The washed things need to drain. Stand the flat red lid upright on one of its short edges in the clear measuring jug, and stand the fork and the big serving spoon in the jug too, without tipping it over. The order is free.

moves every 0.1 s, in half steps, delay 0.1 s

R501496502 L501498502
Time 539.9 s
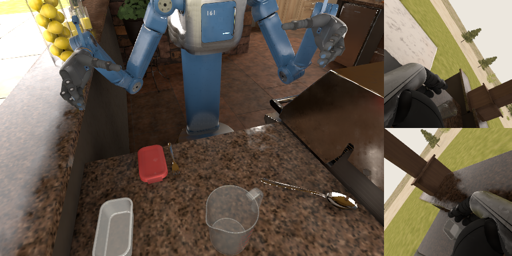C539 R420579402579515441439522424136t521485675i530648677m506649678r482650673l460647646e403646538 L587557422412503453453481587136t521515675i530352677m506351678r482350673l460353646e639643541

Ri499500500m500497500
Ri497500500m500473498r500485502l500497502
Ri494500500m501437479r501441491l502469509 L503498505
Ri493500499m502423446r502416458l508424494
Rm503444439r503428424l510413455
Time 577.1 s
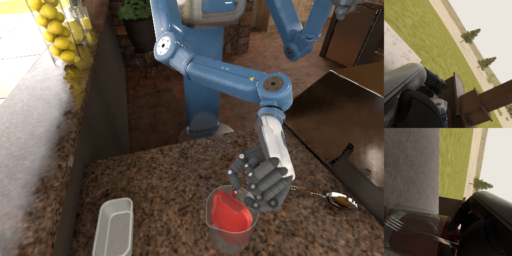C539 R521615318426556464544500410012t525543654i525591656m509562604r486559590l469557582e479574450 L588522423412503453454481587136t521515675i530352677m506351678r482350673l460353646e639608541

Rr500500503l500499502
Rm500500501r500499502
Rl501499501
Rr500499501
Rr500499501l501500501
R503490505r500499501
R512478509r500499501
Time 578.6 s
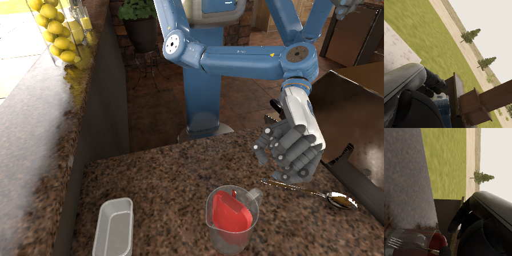C539 R539604328434568470536494407016t524540655i524593657m509562605r486557594l470556585e487572451 L588522423412503453454481587136t521515675i530352677m506351678r482350673l460353646e639608541

R533514526501520469500
R529516525501520469500
R524518522501520469500
R522522521502520472500e518494502
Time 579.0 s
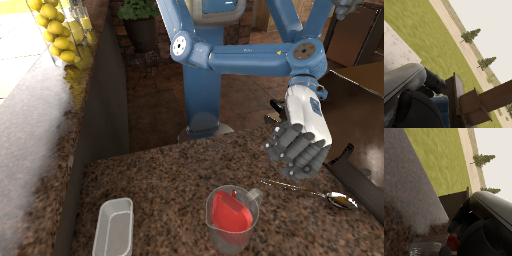C539 R547608333447582479519488403016t524540655i524593657m509562605r486557594l470556585e494574454 L588522423412503453454481587136t521515675i530352677m506351678r482350673l460353646e639608541

R518524521502520472500e507490496
R514524518502522472500e504492499
R512530519503522470500e508500502
R513534522503522470500e504502501
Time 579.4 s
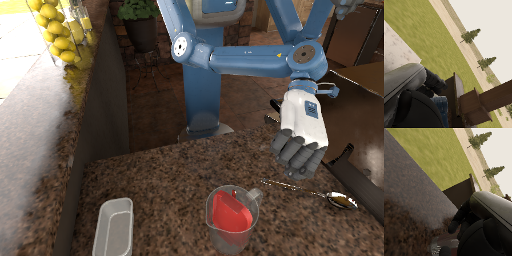C539 R553615338464592488501487401016t524540655i524593657m509562605r486557594l470556585e495574455 L588522423412503453454481587136t521515675i530352677m506351678r482350673l460353646e639608541

R513536522502522472500e501502502
R513538522502522472500
R515544524502522472500
R516550526500524471500e505516513
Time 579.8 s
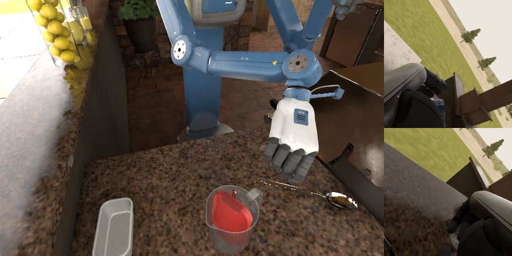C539 R558625343486599495480492402016t524540655i524593657m509562605r486557594l470556585e494579458 L588522423412503453454481587136t521515675i530352677m506351678r482350673l460353646e639608541

R518554527500524473500e500512510
R518558527502522474500e505518515
R517552524501518478500e509518516
R513540522500514482500e501508506
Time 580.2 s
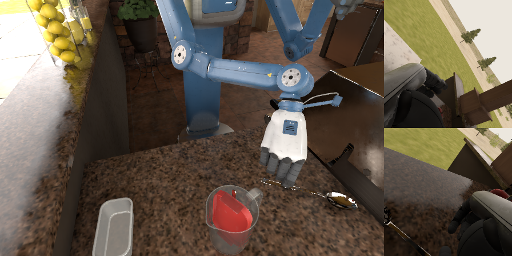C539 R563636348502600496464497407016t524540655i524593657m509562605r486557594l470556585e493583461 L588522423412503453454481587136t521515675i530352677m506351678r482350673l460353646e639608541

R509524514501510488500e497496497
hold
hold
hold
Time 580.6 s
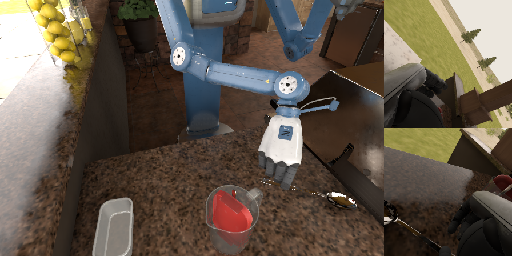C539 R565641350509600496458500409016t524540655i524593657m509562605r486557594l470556585e492585462 L588522423412503453454481587136t521515675i530352677m506351678r482350673l460353646e639608541

hold
R499510504
R499524506500498500500
R499538506
